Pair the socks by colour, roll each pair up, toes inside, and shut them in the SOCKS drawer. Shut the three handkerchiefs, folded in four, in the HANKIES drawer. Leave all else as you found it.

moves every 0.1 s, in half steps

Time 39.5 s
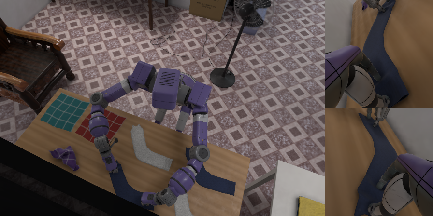C559 R435841347500600500539500408020t515522625i515570626m506543574r490540566e407793440 L490841296494598480597500474020t515478625i515429626m506456574r490459566e561792353

L500502500t500495500i500506500
Rt500506499i500492499 Lt500495500i501508500
R498502500t500506499i500492499 L502504498t500495500i501508500
Rt500506500 Lt500495500i501508500
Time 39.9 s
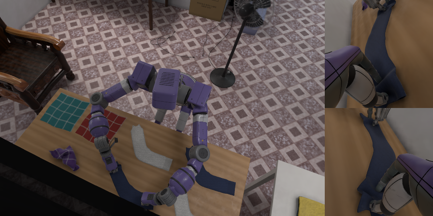C559 R435841347500600500539500408009t515529624i515563626m506543574r490540566e407793440 L489841296494598480596500474011t515472625i515435626m506456574r490459566e561792353

R500502500i501494500 Lt500495500i501509499
Rt500504500i501495500 L502504500t500495500i501510499
R500504500t500505500i501494500 Lt500495500i501509499
Rt500506500i501493500 Lt500495500i501508499
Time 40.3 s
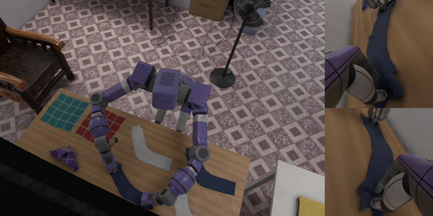C559 R435841346500600500539500408002t515534625i516559626m506543574r490540566e407793440 L489841297494598480596500474002t515467625i516443626m506456574r490459566e561792353

Rt500505500i501492499 Lt500494500i501508499
R500504500t500506500i501491498 Lt500494499i501508498
Rt500506500i501491498 L502502498t500493500i501508498
R498502500t500507499 Lt500495499i500503499
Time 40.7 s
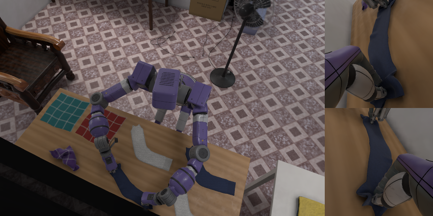C559 R435841346500600500539500408000t515539625i516553626m506543574r490540566e407793440 L490841297494598480596500474000t515464625i516448626m506456574r490459566e561792353

Rt500507499 Lt501488496i502511496m500500499r500500499
Rt500507499i500498499 L500504498t502481493i504520492m500500497r500500497
Rt501510496i502490496m500500499r500500499 Lt503475490i505526489
Rt502519492i504481492m500500497r500500497 Lm500500497r500500497
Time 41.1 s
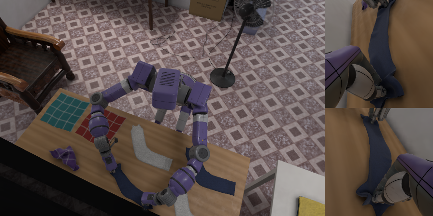C559 R435841347500600500539500408000t515540626i517550625m506543574r490540566e407793440 L490841296494598480596500474000t515463625i516448626m506456572r490459564e561792353

Rt503526489i505476488 Lm500500497r500500497
Rm500500497r500500497 L502502500m500500497
Rm500500497r500500497 Lm500500497r500500497
Rm501500497 Lm500500497
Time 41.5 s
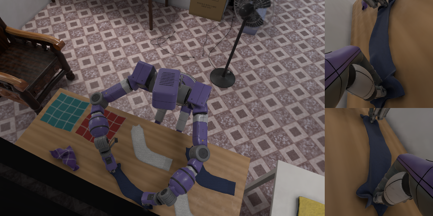C559 R435841347500600500539500408000t513541625i517549625m506543570r490541562e407793440 L490841297495598480596500474000t515463625i517448626m506456568r490459560e561792353

R500504500m501500497r500500497 Lm500500497r500499497
Rm500500497 L500504498m500500497
R500502500m500500497r500501497 Lm500500497r500499498
Rm500500497r500501497 Lm500499498r500499498
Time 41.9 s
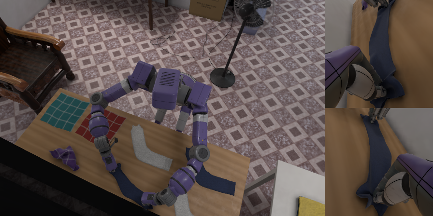C559 R435841347500600500539500408000t512542625i517549625m506543566r490541559e407793440 L490841296495598480597500474000t515463625i517448626m506456564r490458557e561792353

Rm500500497 L500502500m500499498
Rm500501498r500501498 Lr500499499
hold
Rm500501499r500501499
Rr500501500
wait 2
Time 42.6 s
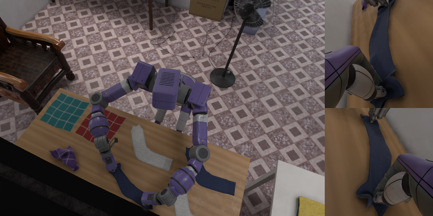C559 R435841347500600500539500408000t512542625i517549625m507545563r490543556e407793440 L490841297495598480597500474000t515463625i517448626m506455562r490457556e561792353

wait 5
R500498498 L500498500
R502490498 L500492500
R502480498 L498482502
R502474498 L499474504
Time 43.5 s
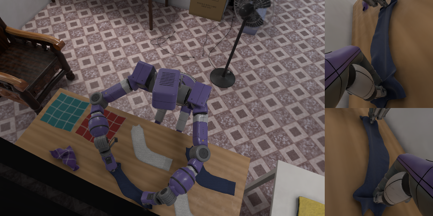C559 R435838346500600500539500408000t512542625i517549625m507545563r490543556e407793440 L489838297495598480597500474000t515463625i517448626m506455562r490457556e562792353

R504472497t505524490 L499472504
R504472497 L497472505
R504478497 L497478505
R502486498 L498486502
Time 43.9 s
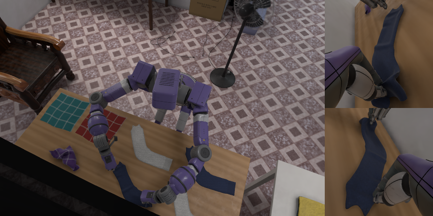C559 R436833346500600500539500408000t512542625i517549625m507545563r490543556e407791439 L489833298495598480597500474000t515463625i517448626m506455562r490457556e563790352

R500492498t504515495i502489496m500500501r500500501 L500492500
R500496500m500500502r500499502
Rt504513495i502490496m500500503r500499502
Rt503504499i500498500m500499503r500499503
